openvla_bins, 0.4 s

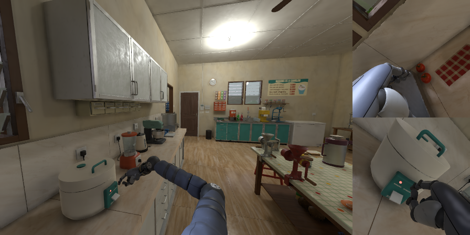R -265 395 668, -24 95 19, -91 -29 31, 0, tips 33 78 94, 29 110 121, 5 40 64, -10 37 58, -22 38 54. L -544 238 85, 0 99 11, 98 2 -18, 96, tips 15 12 123, 21 -106 124, 4 -106 125, -13 -107 122, -28 -104 102. Camera 593, 0 -99 -11

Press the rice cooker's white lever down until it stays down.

161 81 116 128 128 128 0 128 128 128 128 128 128 128 128 128 128 128 128 128 128 128 128 128 128 128 128 128 255 128 128 128 128 128 128 128 128 128 128 128 128 128 128 128
